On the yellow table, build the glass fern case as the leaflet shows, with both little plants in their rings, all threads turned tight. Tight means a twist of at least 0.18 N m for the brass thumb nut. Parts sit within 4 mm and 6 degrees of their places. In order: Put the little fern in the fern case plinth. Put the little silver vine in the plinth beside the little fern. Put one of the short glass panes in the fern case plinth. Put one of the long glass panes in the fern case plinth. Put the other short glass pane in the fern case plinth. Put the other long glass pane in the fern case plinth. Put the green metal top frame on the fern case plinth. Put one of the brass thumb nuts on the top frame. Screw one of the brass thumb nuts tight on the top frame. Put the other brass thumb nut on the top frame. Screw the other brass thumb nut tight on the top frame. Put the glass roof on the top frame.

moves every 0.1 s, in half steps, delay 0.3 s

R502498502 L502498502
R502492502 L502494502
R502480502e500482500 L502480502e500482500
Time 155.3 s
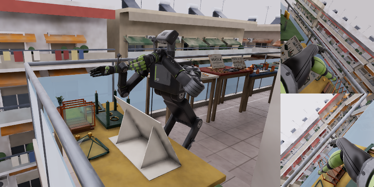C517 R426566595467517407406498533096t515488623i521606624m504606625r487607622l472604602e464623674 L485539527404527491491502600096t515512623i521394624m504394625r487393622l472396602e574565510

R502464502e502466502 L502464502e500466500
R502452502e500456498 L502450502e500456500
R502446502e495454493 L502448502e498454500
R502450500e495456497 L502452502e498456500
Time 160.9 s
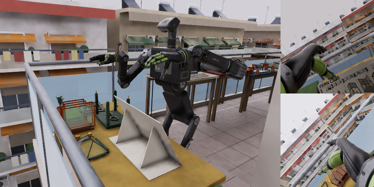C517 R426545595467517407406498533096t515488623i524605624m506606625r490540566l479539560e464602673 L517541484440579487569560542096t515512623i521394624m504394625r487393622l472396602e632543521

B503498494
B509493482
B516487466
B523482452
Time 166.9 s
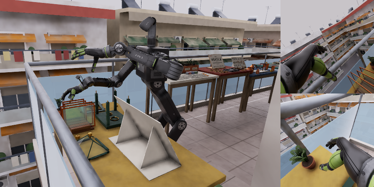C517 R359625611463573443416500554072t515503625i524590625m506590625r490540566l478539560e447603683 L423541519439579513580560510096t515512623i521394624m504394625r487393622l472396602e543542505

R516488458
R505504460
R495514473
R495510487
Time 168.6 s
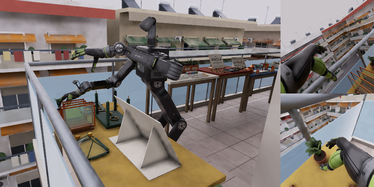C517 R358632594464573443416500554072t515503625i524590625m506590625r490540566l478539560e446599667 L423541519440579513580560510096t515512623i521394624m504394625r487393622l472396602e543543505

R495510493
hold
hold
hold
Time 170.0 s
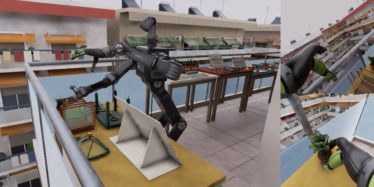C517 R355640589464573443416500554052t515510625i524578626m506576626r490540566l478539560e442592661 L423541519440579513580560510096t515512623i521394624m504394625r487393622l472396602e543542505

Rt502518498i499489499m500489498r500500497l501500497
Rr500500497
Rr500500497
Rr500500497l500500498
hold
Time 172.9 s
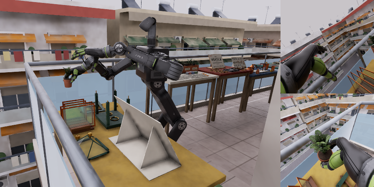C517 R372583594463573443416500554050t515512625i524578626m506576625r490543556l478542551e432584672 L423541519439579513580560510096t515512623i521394624m504394625r487393622l472396602e543543505

B483508512
B470513521
B460518528
B451522534
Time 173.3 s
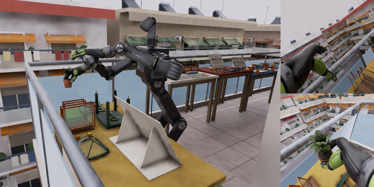C517 R372584593464573442416501553050t515512625i524578626m506576625r490543556l478542551e433584672 L424541518440579512580559510096t515512623i521394624m504394625r487393622l472396602e544543505

B447524537
B444524539
B444524539
B448523537
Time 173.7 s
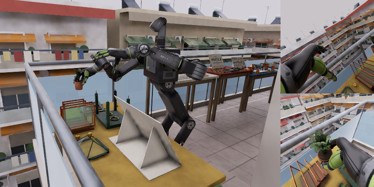C517 R399583577469573439411500545050t515512625i524578626m506576625r490543556l478542551e449584663 L458541507438578507578560518096t515512623i521394624m504394625r487393622l472396602e574542506

B454520533
B463516526
B473512519
B485507511
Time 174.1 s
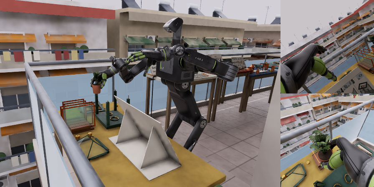C517 R433583562476573436406500535050t515512625i524578626m506576625r490543556l478542551e473584652 L500541499438578500576560527096t515512623i521394624m504394625r487393622l472396602e615543511

hold
hold
hold
hold
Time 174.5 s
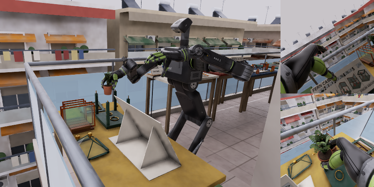C517 R449582556479573435405500530050t515512625i524578626m506576625r490543556l478542551e486584648 L518541497438578497574560530096t515512623i521394624m504394625r487393622l472396602e635543515

hold
hold
hold
hold
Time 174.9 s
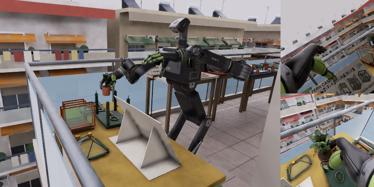C517 R446584556479573435405500530050t515512625i524578626m506576625r490543556l478542551e485584647 L516541497438579497574560530096t515512623i521394624m504394625r487393622l472396602e635543515

hold
hold
R505502526500492500500
R512506551500484500500
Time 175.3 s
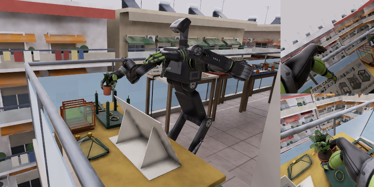C517 R447583556479573435405500530050t515512625i524578626m506576625r490543556l478542551e486584647 L517541497438579497574560530096t515512623i521394624m504394625r487393622l472396602e636543515

R522512573500484500500
R530518580498488500500
R530550561500496500500e511538567
R525580532500504498500e525540544
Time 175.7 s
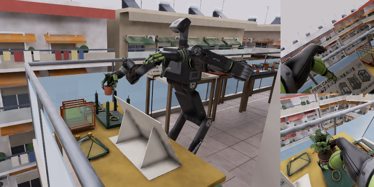C517 R449584563484573434403500523050t515512625i524578626m506576625r490543556l478542551e485587653 L517541497438579497574560530096t515512623i521394624m504394625r487393622l472396602e636543515

R518594509500510498500e533540522
R512598498500510500500e535538512
R509596492500510500500e535532503
R507592493500510500500e534528497
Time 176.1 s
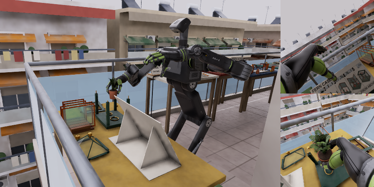C517 R454595573485573433402500521050t515512625i524578626m506576625r490543556l478542551e487595668 L517541497438579497574560530096t515512623i521394624m504394625r487393622l472396602e636543515

R505572495e526520495
R506552497500504500500e517514495
R502524500
hold
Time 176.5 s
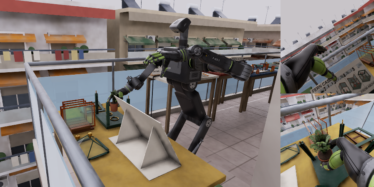C517 R456619571480573435404500529050t515512625i524578626m506576625r490543556l478542551e495603669 L517541497438579497574560530096t515512623i521394624m504394625r487393622l472396602e636543515

R500498502
hold
R501500504
R500512508500502500500
R498528513
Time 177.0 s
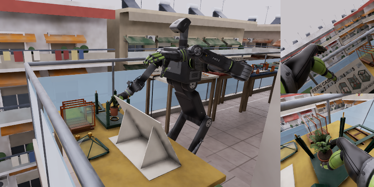C517 R457624570479573435405500530050t515512625i524578626m506576625r490543556l478542551e497605669 L517541497438579497574560530096t515512623i521394624m504394625r487393622l472396602e636543515

R500532510500502500500
R502530508
R501524504
R500518502500500500500
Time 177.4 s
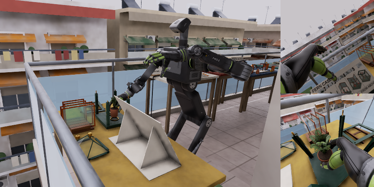C517 R456628571479573436405500531050t515512625i524578626m506576625r490543556l478542551e498606670 L517541497438579497574560530096t515512623i521394624m504394625r487393622l472396602e636543515

R501510504
hold
hold
R500504502t500514499i499492499m500493498
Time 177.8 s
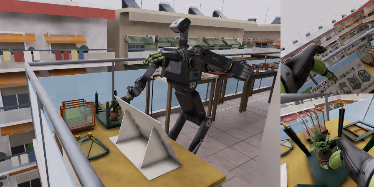C517 R456634572478574436405500532050t515512625i524577626m506576625r490543556l478542551e500607670 L517541497438579497574560530096t515512623i521394624m504394625r487393622l472396602e636543515

Rt500505500i500497500m500498500
Rt500499500i500501500m500501500
Rt500497500i500504500m500504500
Rt500495500i500506500m500505500
Rt499496500i500506500m500508500r500498504l501498503
Rt499500500m500505500l500499503
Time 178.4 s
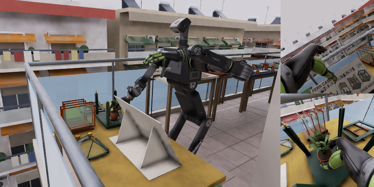C517 R456634572478573436405500532052t516510625i524578626m506577625r490543556l478542551e500607670 L517541497438579497574560530096t515512623i521394624m504394625r487393622l472396602e636543515

Rr500498507l500499504
R503494506t500503500r500500504l500499502
R514482518r500500502l501498504e494496513
R525464532r500500502l501499504
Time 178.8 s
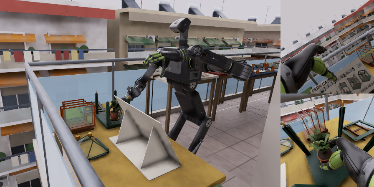C517 R456634572479574436405500532063t515506625i524584626m506584625r490542559l478541553e500607670 L517541497438579497574560530096t515512623i521394624m504394625r487393622l472396602e636543515

R538448548
R552438555502496500500i500499500r500500502
R564434555502490500500r500500502l500500501e496500542
R573438549502484500500e493496536
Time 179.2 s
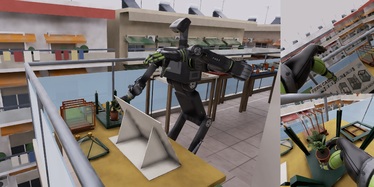C517 R459630575478574436405500532061t515509625i524585626m506584625r490541563l479539558e500607674 L517541497438579497574560530096t515512623i521394624m504394625r487393622l472396602e636542515

R586446532504478499500r500499501e496498521
R592458511506474497500r500499501e502500498
R592476480504472499500e509506474
R591494454504470499500e514510457
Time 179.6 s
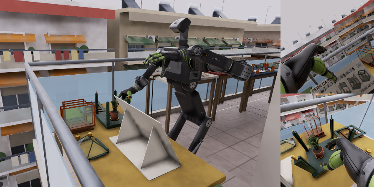C517 R473617586483574435403500525060t515509625i524584626m506584625r490541565l479539559e500607683 L517541497438579497574560530096t515512623i521394624m504394625r487393622l472396602e636543515

R582512439502472500500e516508448
R572526429502474500500e519508449
R561536425500474500500e519506451
R551542427500476500500e516504458
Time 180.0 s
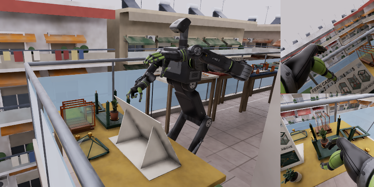C517 R491612584495576436400500508060t515509625i524584626m506584625r490540566l479539560e501609678 L517541497438579497574560530096t515512623i521394624m504394625r487393622l472396602e636543515

R540540441498480498500e512502467
R527530460498484498500
R515516481
hold
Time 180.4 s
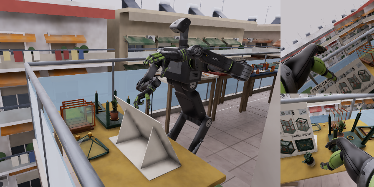C517 R508620566508578438401500486060t515509625i524584626m506584625r490540566l479539560e505610668 L517541497438579497574560530096t515512623i521394624m504394625r487393622l472396602e636543515

hold
hold
hold
hold
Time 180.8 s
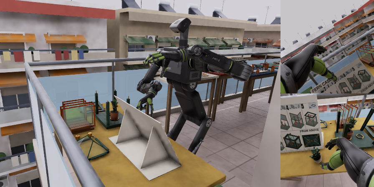C517 R512624560513577438402500479060t515509625i524584626m506584625r490540566l479539560e506610665 L517541497438579497574560530096t515512623i521394624m504394625r487393622l472396602e636543515

R500500502
hold
R500500502
hold
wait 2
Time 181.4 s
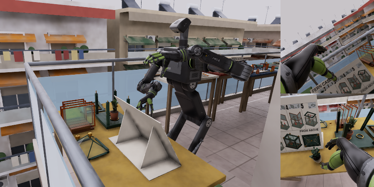C517 R511625560513577438402500479060t515509625i524584626m506584625r490540566l479539560e506610665 L517541497438579497574560530096t515512623i521394624m504394625r487393622l472396602e636543515

R502516487
R505534473500498500500
R508542466498498500500
R508542466e515500475
R506536470
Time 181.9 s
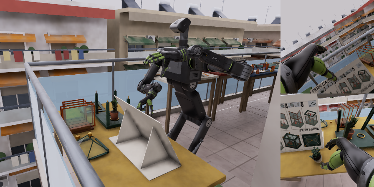C517 R511626559513577438402500479060t515509625i524584626m506584625r490540566l479539560e507610664 L517541497438579497574560530096t515512623i521394624m504394625r487393622l472396602e636543515

R505530475
R506528478
R505522483
R504512491
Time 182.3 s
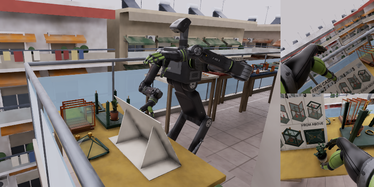C517 R513637550514577437402500478060t515509625i524584626m506584625r490540566l479539560e510611660 L517541497438579497574560530096t515512623i521394624m504394625r487393622l472396602e636543515

hold
hold
hold
Rt500511500i500489500m500488500
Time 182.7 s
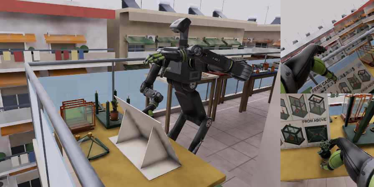C517 R514641547514577437402500478060t515509625i524584626m506584625r490540566l479539560e513611657 L517541497438579497574560530096t515512623i521394624m504394625r487393622l472396602e636543515

hold
Rt500511500i500489500m500488500
Rt500510500i499493500m500490500
Rt500499500i499498500m500499500
Rt500506499i499496499m500497499r500500499l500500499
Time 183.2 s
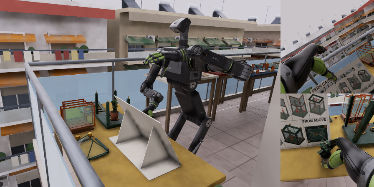C517 R514641547514577437402500478042t515518625i524575626m506574625r490540566l479539560e513611657 L517541497438579497574560530096t515512623i521394624m504394625r487393622l472396602e636543515

Rt501513497i499493498m500495497r500500497l501500497
Rt501518496i499491498m500493497
Rr500500497
Rt501519496i499489498m500491498r500500497l501500498
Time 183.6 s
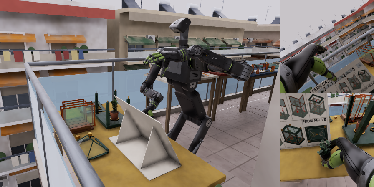C517 R514641547514577437402500478039t515518625i524572626m506572626r490540566l478539559e513611657 L517541497438579497574560530096t515512623i521394624m504394625r487393622l472396602e636543515

Rl500500498
Rr500500497l500500498
Rr500500497l500500498
R500484502
R500462502t502518496r500501497l500501498
R497436505500498500500e480488490
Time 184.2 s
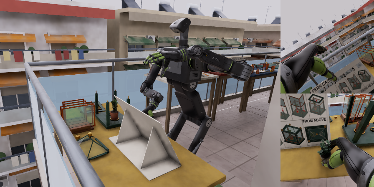C517 R514641547514577437402500478037t515520625i524572626m506571625r490540561l479539555e513611657 L517541497438579497574560530096t515512623i521394624m504394625r487393622l472396602e636543515

R494414509500494500500e467480490
R489402516500490500500i499490498r499501499l500501499e460476495
R482398524500486500500e455474501
R473400528500484500500e450470504
